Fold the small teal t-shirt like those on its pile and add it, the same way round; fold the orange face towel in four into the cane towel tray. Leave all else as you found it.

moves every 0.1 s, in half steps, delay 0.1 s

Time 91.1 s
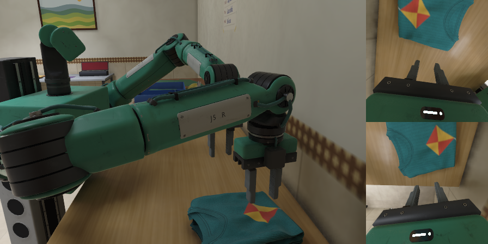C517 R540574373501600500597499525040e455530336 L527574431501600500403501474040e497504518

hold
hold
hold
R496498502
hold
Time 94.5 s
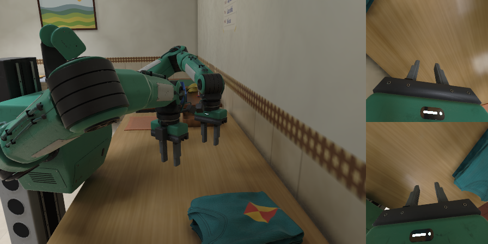C517 R489587445500600500577499436040e465514356 L526587487500600500423501564040e495516574

R476506532500512500500 L498504523500512500500
R480502523500508500500 L499502516500508500500
R487500513502506499500 L498500510500506500500
R492500506 L496500504
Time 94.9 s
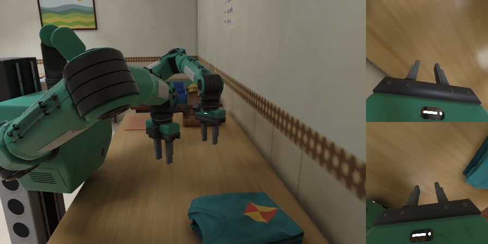C517 R484589452500600499570499429040e467511363 L526589493500600499429501571040e494519579

hold
hold
L500498500
hold
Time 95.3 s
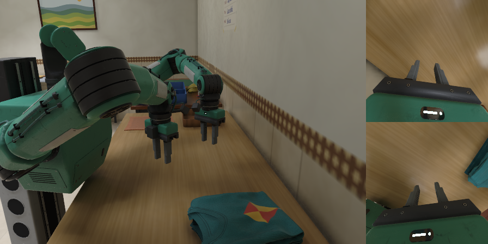C517 R483589453501600500570499428040e468511364 L525589494500600499430500572040e493519580

hold
R499498498 L498498496
R498498496 L497498495
R498500496
hold
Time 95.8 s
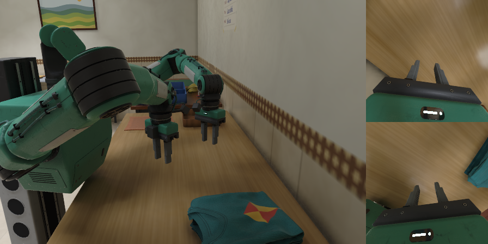C517 R484589453501600500570500428040e467511363 L526589493500600499430500572040e494519579

hold
hold
B500503503
B501512516
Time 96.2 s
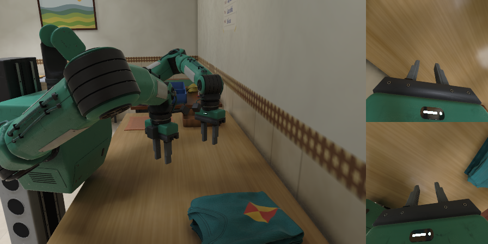C517 R484589452501600500570500428040e468511363 L526589493500600499430500572040e494519579

B501526533
R500498509498500501500 B501539549
B501548559
B501550563
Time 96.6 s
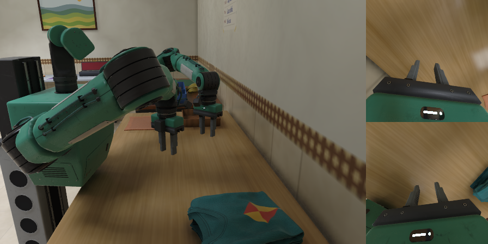C517 R488589475500600500577500436040e479511381 L525589520500600500423500564040e486519598

B501547560
B501540551
B501528536
B501513518
